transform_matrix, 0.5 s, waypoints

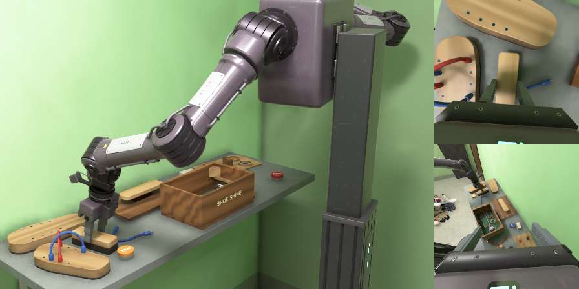R 322 -295 489, 49 55 -67, 81 -58 12, 110. L 510 339 41, 26 0 -97, -1 -100 0, 43. Base. Camera -423 1340 729, 45 -84 -31, -88 -48 0
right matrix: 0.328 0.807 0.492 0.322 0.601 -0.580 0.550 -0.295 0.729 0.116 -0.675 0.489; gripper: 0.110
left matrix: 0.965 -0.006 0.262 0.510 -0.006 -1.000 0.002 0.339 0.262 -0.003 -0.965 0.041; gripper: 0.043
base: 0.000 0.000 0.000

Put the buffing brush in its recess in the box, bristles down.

right matrix: 0.327 0.807 0.492 0.323 0.602 -0.580 0.549 -0.295 0.729 0.116 -0.675 0.489
left matrix: 0.819 -0.530 0.220 0.457 -0.512 -0.848 -0.136 0.235 0.259 -0.001 -0.966 0.135; gripper: 0.032
